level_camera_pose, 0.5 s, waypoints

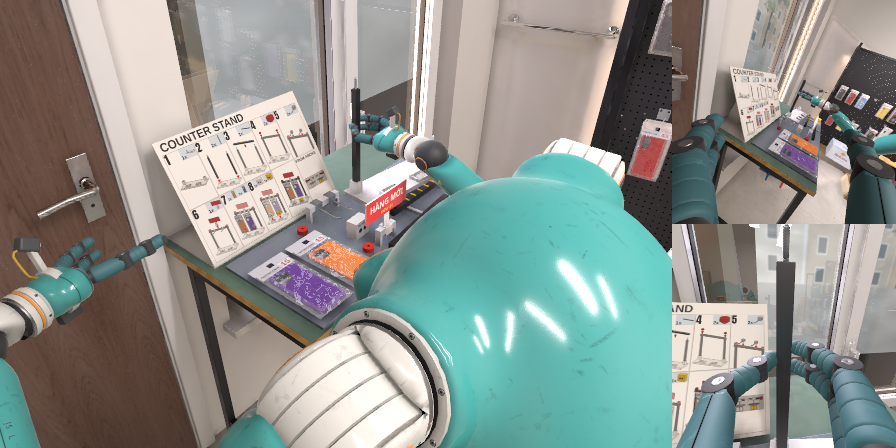R 41 496 1181, -65 -1 76, 76 -8 64, 10, tips 0 -14 145, 12 14 146, -12 12 146. L -333 437 609, 38 7 92, 88 -32 -34, 126, tips 0 75 145, 12 -74 147, -12 -74 147. Base. Camera 713, -2 55 83, 100 3 0
R510624545435499576576492564010t500500500i500500500m500500500 L417609402538507592588468466126t500500500i500500500m500500500 B500500500

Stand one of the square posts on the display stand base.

R510627545435499576576493564000t500525487i500480491m500480490
